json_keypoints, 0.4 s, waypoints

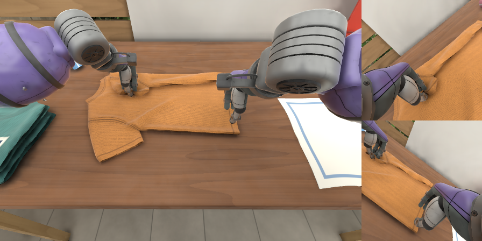R 493 -122 58, 0 0 -100, 100 0 0, 30, tips 15 24 124, 21 69 126, 4 69 125, -13 70 122. L 622 150 21, 0 0 -100, -100 9 0, 8, tips 15 -35 124, 21 -57 126, 4 -59 125, -13 -60 122. Base. Head 0 49. Camera 210 0 348, 66 0 -75, 0 -100 0
{"right": {"points": [493.0, -121.8, 177.9, 468.4, -121.6, 57.8, 518.4, -121.9, 58.0], "thumb": [15.3, 24.3, 124.2], "index": [21.0, 69.1, 125.7], "middle": [4.2, 69.5, 124.8], "ring": [-12.8, 70.1, 121.6]}, "left": {"points": [622.6, 149.5, 140.6, 608.1, 151.0, 20.6, 636.0, 148.4, 20.5], "thumb": [14.7, -34.9, 124.2], "index": [21.3, -56.6, 126.1], "middle": [3.8, -59.1, 124.9], "ring": [-13.5, -59.8, 122.1]}, "base": [0.0, 0.0, 0.000], "head": [-0.001, 0.851]}

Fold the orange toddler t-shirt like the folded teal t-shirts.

{"right": {"points": [493.1, -121.7, 177.9, 468.5, -121.6, 57.8, 518.5, -121.9, 58.0], "thumb": [15.4, 24.1, 124.2], "index": [21.0, 69.0, 125.8], "ring": [-12.7, 69.4, 121.5]}, "left": {"points": [617.0, 150.0, 140.3, 587.4, 153.0, 20.5, 645.3, 147.5, 20.2], "thumb": [14.7, -22.9, 124.2], "index": [20.6, -76.5, 123.6], "middle": [4.8, -76.4, 124.8], "ring": [-12.5, -70.8, 121.7]}, "base": [0.1, 0.0, 0.000]}
